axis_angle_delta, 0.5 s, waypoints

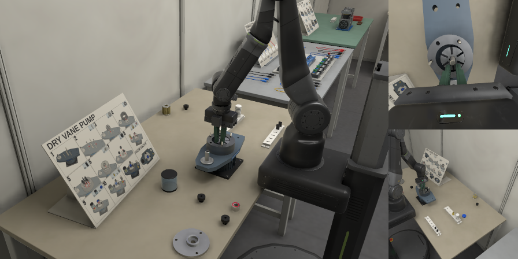R 345 72 127, 0 0 -100, -100 0 0, 13. Base. Camera -133 1116 799, 43 -76 -48, -87 -50 1

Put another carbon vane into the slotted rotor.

position: -0.6 -2.0 3.0; rotation: -0.93 -0.37 0.06 0.4
base: 0.0 0.0 0.0
